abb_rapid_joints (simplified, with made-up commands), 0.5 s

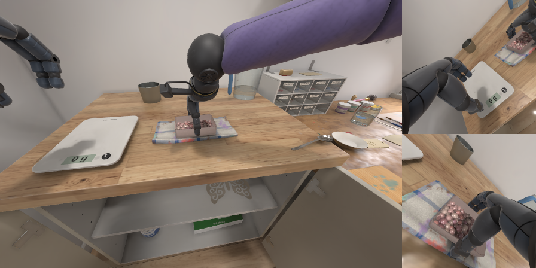R joints 87 15 -104 81 45 -63 83, 590 -48 30, 0 -1 -100, 100 0 0, 83, tips 16 -15 102, 26 90 106, 7 90 106. L joints 60 46 -47 125 47 -96 53, 479 212 176, 0 1 -100, -100 9 0, 60, tips 17 -2 106, 26 -78 107, 7 -78 107. Torso joints 365. Head -9 36. Camera 239 -13 235, 80 -12 -58, -15 -99 0
T_ROB_R: MoveAbsJ [86.9,14.9,-104.4,81.0,45.3,-63.1,83.2], v10, fine, tool0;
T_ROB_R: g_MoveTo 82.6;
T_ROB_R: Set_thumb [16.3,-15.4,102.1];
T_ROB_R: Set_index [26.3,90.5,106.2];
T_ROB_R: Set_middle [7.2,90.5,106.2];
T_ROB_L: MoveAbsJ [60.3,46.5,-46.8,125.5,46.8,-96.1,52.7], v10, fine, tool0;
T_ROB_L: g_MoveTo 59.8;
T_ROB_L: Set_thumb [16.7,-2.2,106.0];
T_ROB_L: Set_index [26.3,-77.6,106.6];
T_ROB_L: Set_middle [7.2,-77.6,106.6];
Set_torso [364.9];
Set_head [-8.7,35.5];

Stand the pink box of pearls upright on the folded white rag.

T_ROB_R: MoveAbsJ [88.0,15.4,-103.7,82.4,46.2,-64.3,82.8], v30, fine, tool0;
T_ROB_R: Set_thumb [16.3,-15.2,102.6];
T_ROB_R: Set_index [26.3,95.4,104.7];
T_ROB_R: Set_middle [7.2,95.4,104.7];
T_ROB_L: g_MoveTo 60.1;
T_ROB_L: Set_thumb [16.7,-2.1,105.9];
T_ROB_L: Set_index [26.3,-77.4,106.6];
T_ROB_L: Set_middle [7.2,-77.4,106.6];
Set_head [-8.6,35.4];
